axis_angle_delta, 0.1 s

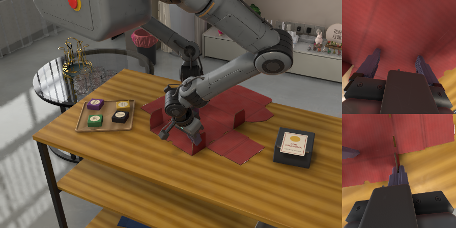R 258 -122 58, 42 -2 -91, -6 -100 0, 3. L 379 12 15, 0 0 -100, -95 -32 0, 83. Base. Camera -628 -902 933, 59 60 -54, 69 -72 -4

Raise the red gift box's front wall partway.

right position: 0.2 0.0 0.1; rotation: -0.13 0.99 0.00 0.7; gripper: 0.1
left position: 0.0 0.0 -1.0; rotation: -0.98 -0.02 0.20 0.2; gripper: 8.4
